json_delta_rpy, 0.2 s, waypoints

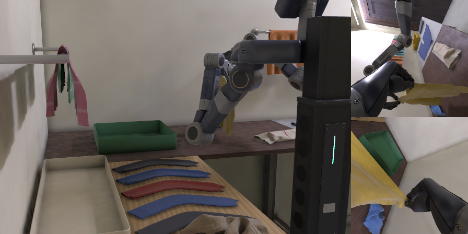R 608 120 300, 46 9 -88, 5 99 13, 0, tips 14 40 125, 20 50 126, 4 49 126, -13 47 122, -28 49 109. L 370 132 270, 70 -18 -69, -2 96 -27, 0, tips 14 -45 125, 21 -56 127, 4 -47 126, -13 -47 121, -28 -49 109. Base. Camera -1263 833 468, 95 -25 -19, -25 -97 0

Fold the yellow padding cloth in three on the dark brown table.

{"right": {"position": {"x": -0.6, "y": 4.2, "z": 11.0}, "rotation": {"roll": 0.2, "pitch": -2.0, "yaw": 0.8}, "thumb": {"thumb_x": 3.0, "thumb_y": 21.3, "thumb_z": -8.2}, "index": {"index_x": -0.3, "index_y": -11.1, "index_z": -3.7}, "middle": {"middle_x": 0.9, "middle_y": -5.9, "middle_z": -2.9}, "ring": {"ring_x": 0.0, "ring_y": -0.1, "ring_z": 0.0}, "little": {"little_x": 0.0, "little_y": 0.9, "little_z": -0.1}}, "left": {"position": {"x": -0.4, "y": -0.4, "z": -0.1}, "thumb": {"thumb_x": 2.4, "thumb_y": -21.4, "thumb_z": -8.2}, "index": {"index_x": -1.2, "index_y": 15.0, "index_z": -5.5}, "middle": {"middle_x": 0.6, "middle_y": 5.1, "middle_z": -2.7}, "ring": {"ring_x": 0.0, "ring_y": -0.4, "ring_z": 0.0}, "little": {"little_x": -0.2, "little_y": -0.2, "little_z": -0.1}}, "base": {"forward": 0.5, "left": 0.5, "turn_left": 0.0}}
